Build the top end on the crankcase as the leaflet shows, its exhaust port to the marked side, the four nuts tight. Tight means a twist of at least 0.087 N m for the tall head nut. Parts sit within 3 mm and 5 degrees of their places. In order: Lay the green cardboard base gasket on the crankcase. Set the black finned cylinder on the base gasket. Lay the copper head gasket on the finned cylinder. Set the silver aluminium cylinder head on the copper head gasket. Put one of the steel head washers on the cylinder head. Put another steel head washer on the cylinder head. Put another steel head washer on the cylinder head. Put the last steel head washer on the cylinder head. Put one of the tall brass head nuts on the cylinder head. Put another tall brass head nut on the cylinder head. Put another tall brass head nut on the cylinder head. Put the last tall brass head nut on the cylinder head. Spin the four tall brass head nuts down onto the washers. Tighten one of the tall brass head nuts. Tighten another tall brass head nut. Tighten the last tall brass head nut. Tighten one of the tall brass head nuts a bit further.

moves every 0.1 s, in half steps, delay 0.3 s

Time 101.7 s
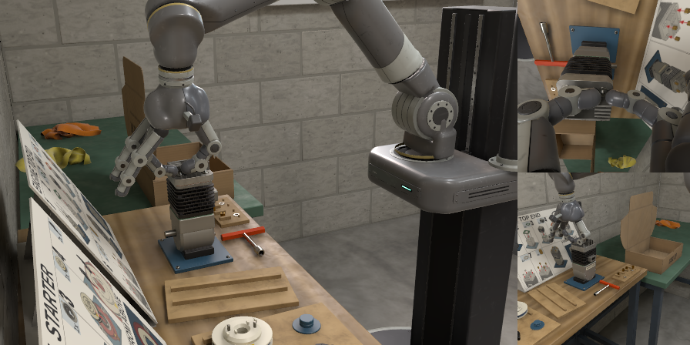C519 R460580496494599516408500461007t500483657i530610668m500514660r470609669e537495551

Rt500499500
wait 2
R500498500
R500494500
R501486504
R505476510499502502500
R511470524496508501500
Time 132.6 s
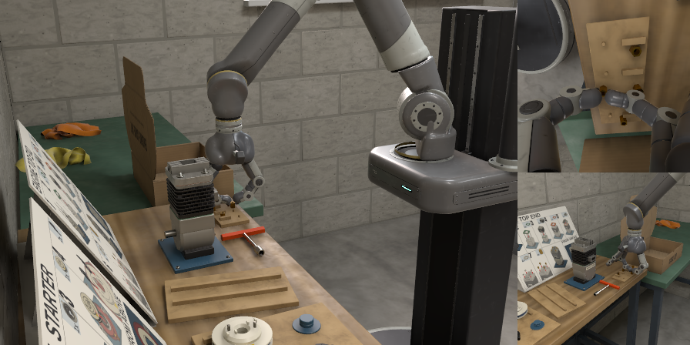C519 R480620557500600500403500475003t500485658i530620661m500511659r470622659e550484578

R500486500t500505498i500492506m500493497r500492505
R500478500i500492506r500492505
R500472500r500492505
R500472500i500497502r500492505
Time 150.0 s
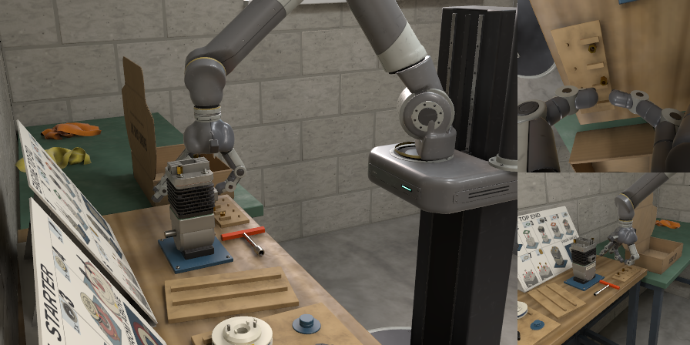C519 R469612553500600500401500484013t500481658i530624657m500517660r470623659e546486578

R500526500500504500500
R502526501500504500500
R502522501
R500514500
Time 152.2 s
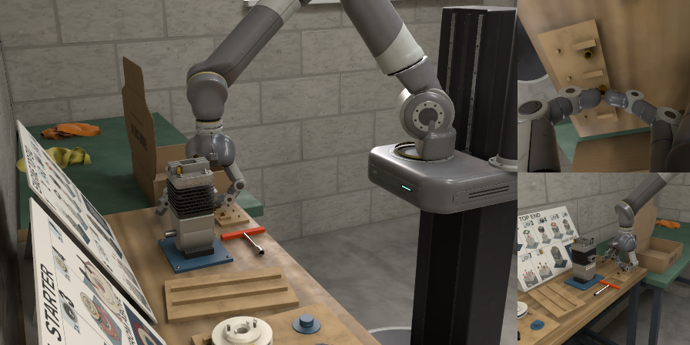C519 R469619553500600500401500488003t500485658i530615665m500511660r470616664e543488577

R500474500t500505497i500493504r500494504
R500480500i500493504r500493504
R500488500
Ri500495502r500497501
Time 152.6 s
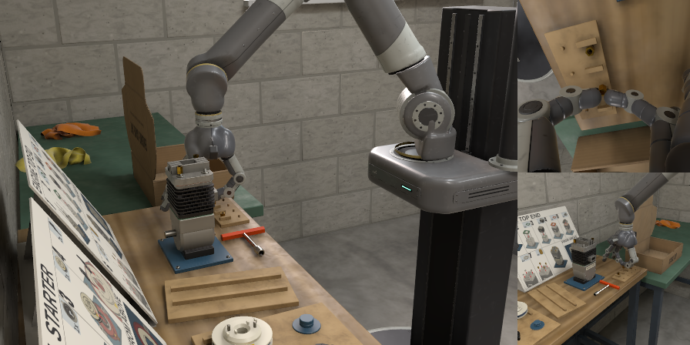C519 R469614553499600500401499488002t500485658i530606671m500511660r470606671e546486577

Ri500496502r500497501
Ri500496501r500497501
Ri500496501r500496502
R498492499
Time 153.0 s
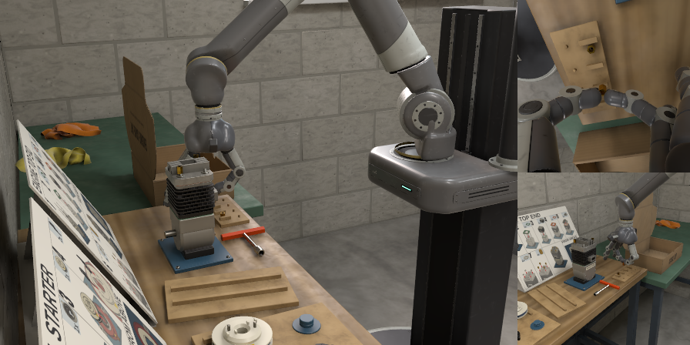C519 R469612553500600500401500488003t500485658i530598675m500511660r470599674e547486577

R499480497
R500458492500496500500
R502434486500492500500
R502414473500490500500
R501402458501490498500
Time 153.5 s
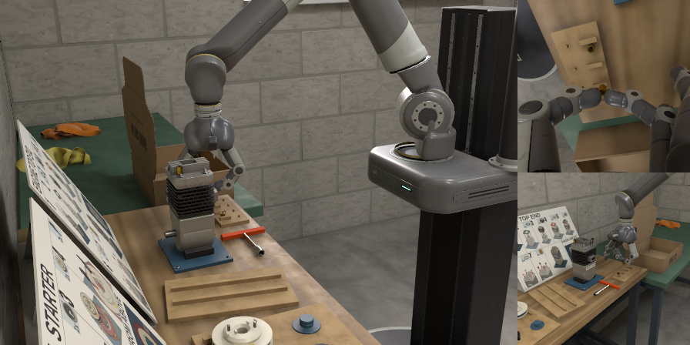C519 R469608553500600500401500488003t500485658i530594676m500511660r470596676e550484577

R501402444501488498500
R503410430501488498500
R503420417501488498500
R503432404500488500500e488506484
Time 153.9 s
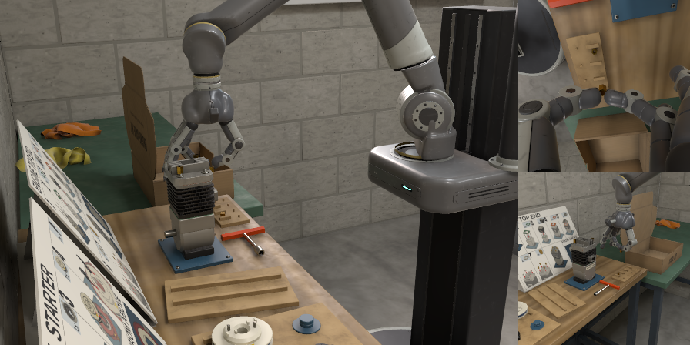C519 R469588545499600500402499480003t500485658i530594676m500511660r470596676e557481574

R503450396500488500500
R504466392501488498500
R503486396501488498500
R503504411500490500500
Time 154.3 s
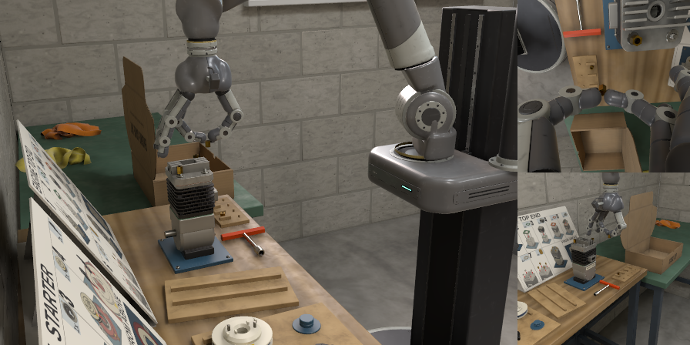C519 R470571526499600500404499471003t500485658i530594676m500511660r470596676e556482570

R503512436498492499500
R502514461
R500514481499498502500
R500506492
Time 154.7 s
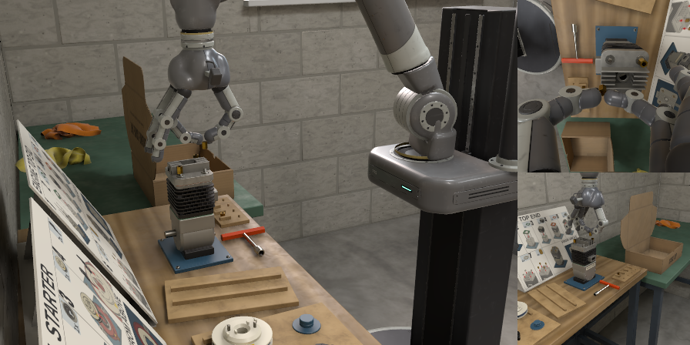C519 R471569505500600501407500463003t500485658i530594676m500511660r470596676e549486563

hold
R499500502498500499500
hold
hold
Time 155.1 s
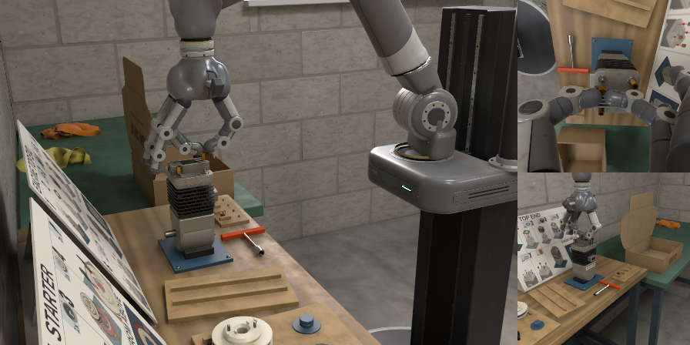C519 R471571501500600501408500461003t500485658i530594676m500511660r470596676e548486562

R500502500
R500504500
R500510500
R500514500
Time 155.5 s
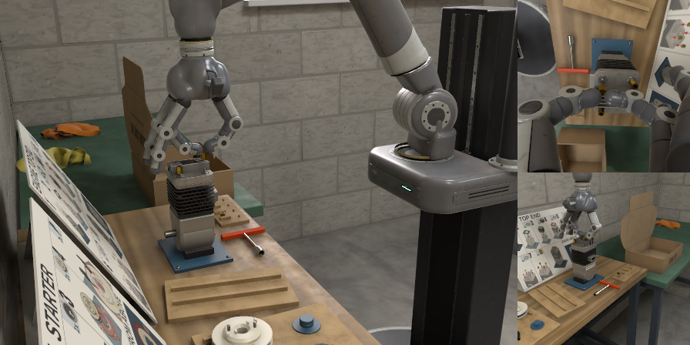C519 R471572501500600500408500461003t500485658i530594676m500511660r470596676e548486562

R500516500
R499516502
R499512502
R500508500
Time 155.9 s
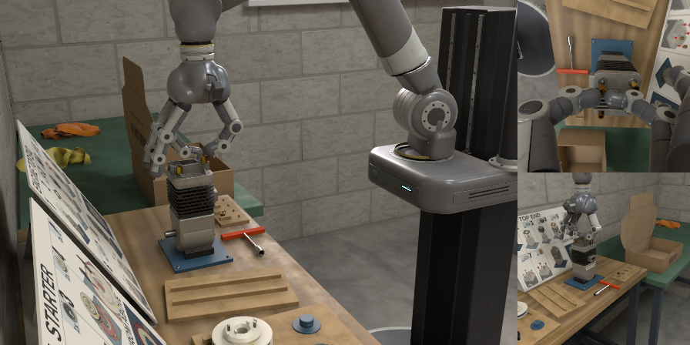C519 R471574501500600500408500461003t500485658i530594676m500511660r470596676e547487562

R500504500
R500502500m500493497r500499500
hold
hold
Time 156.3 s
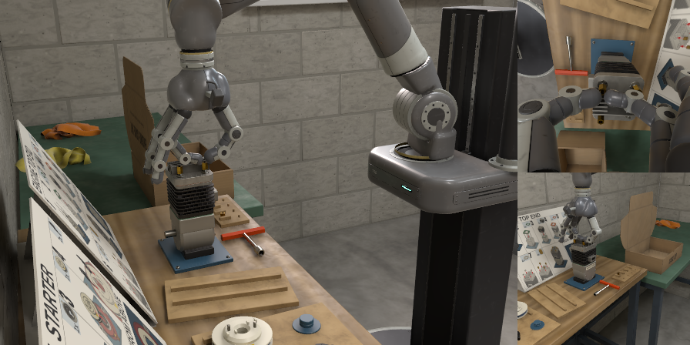C519 R471576501500600500408500461002t500485658i530594676m500511660r470596676e547487562

Rt500503498m500496498
Rt500499500m500499500r500501500
Rt500498500m500502500
Rt500497500m500503500
Rt500496500m500505500
R500500500i500510495m500505500r500509495
Rt500499500i500516491r500517490
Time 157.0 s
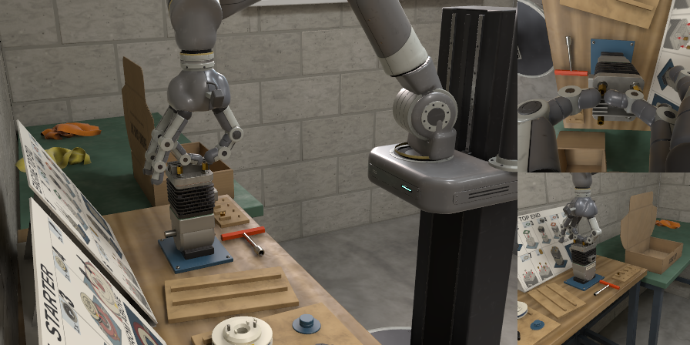C519 R471577501500600500408500461005t500483658i530594676m500512660r470596676e547487562

Ri500521488r500520487
Ri500516490r500516489
Ri500510493r500512491
R500496500i500509493r500508494
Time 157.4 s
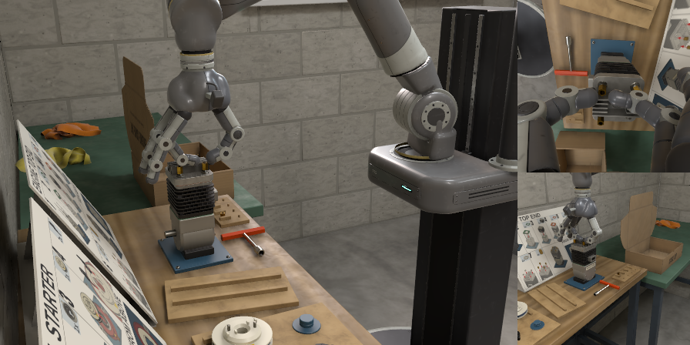C519 R471577501500600500408500461012t500481658i530609668m500516660r470610668e546487562

R501488503r500505496
R502478513500504500500i500505496
R503466530500510500500r500502499
R506468554500516500500
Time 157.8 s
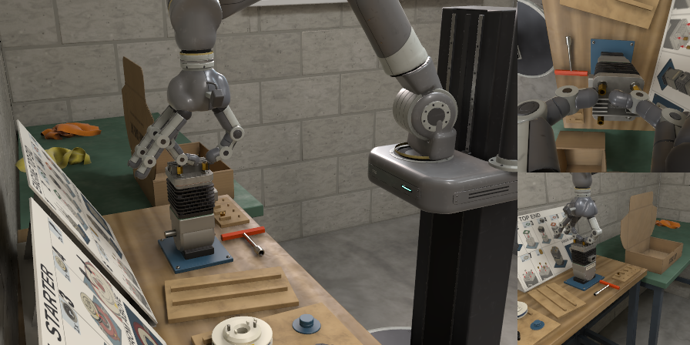C519 R471576501500600500408500461012t500481658i530622659m500517660r470623658e547487562

R510478581500522500500
R512502594500526500500
R511530598501530498500r500501499
R509558591501530498500
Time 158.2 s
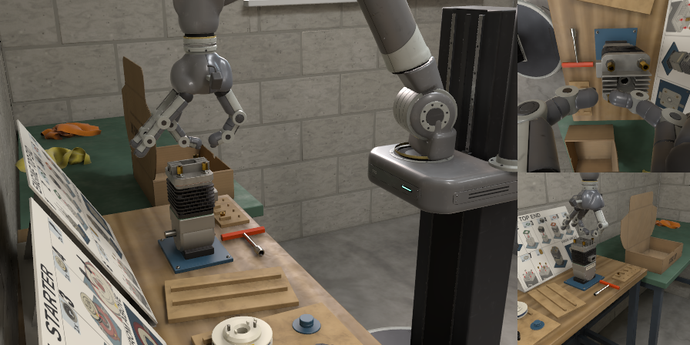C519 R473570513499600500404499473012t500481658i530624657m500517660r470624658e555482566

R506580580500528500500
R507596563502524501500
R506606546502520501500
R503606530500514500500e463514511
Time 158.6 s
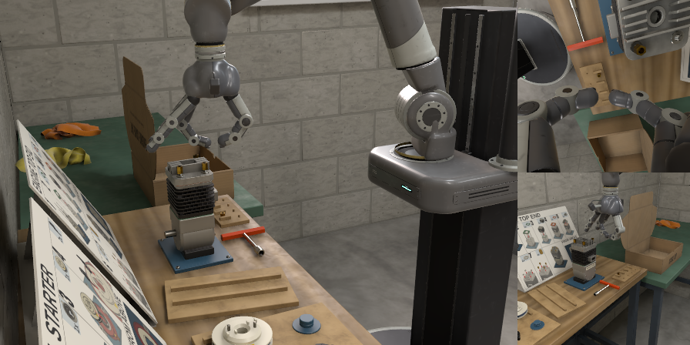C519 R475581533500600499400500495012t500481658i530624657m500517660r470623658e560480571

R502596520500508500500e459518510
R503574511e467516504
R503550505
R499526502
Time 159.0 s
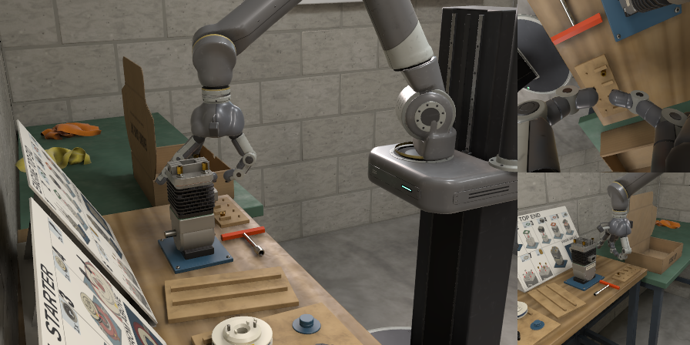C519 R476604541501600500400501507012t500481658i530624657m500517660r470623658e553483573

R500510500
hold
hold
hold
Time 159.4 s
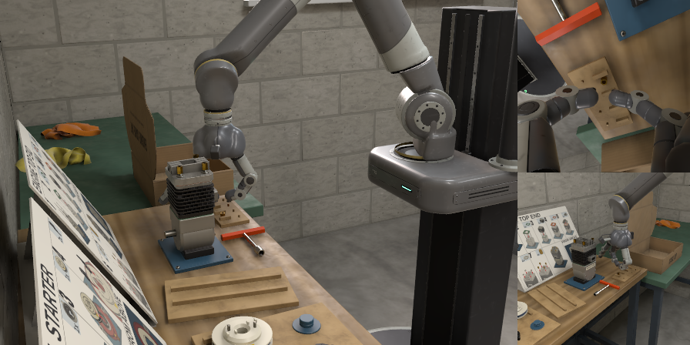C519 R476612542500600500400500507012t500481658i530624657m500517660r470623658e549485573

R500504500500496500500
R500510500500492500500
R500520500500490500500
R500526500500490500500
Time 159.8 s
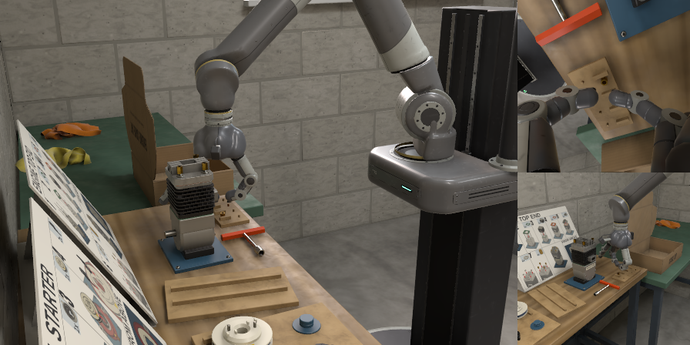C519 R476612542500600500400500506012t500481658i530624657m500517660r470623658e549485573

R500526500500492500500
R500522500
R500516500
R500508500
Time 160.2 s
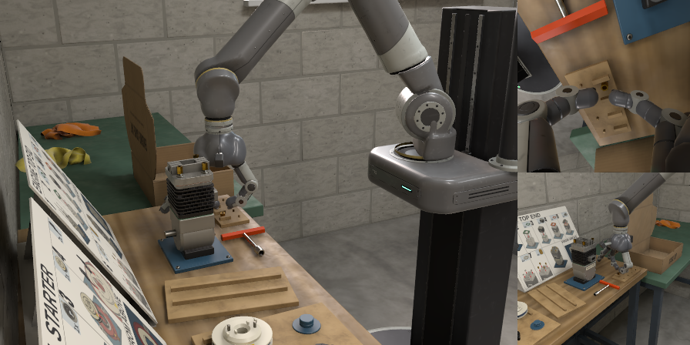C519 R476617542500600500400500498012t500481658i530624657m500517660r470623658e546486573

R500504500
hold
hold
hold
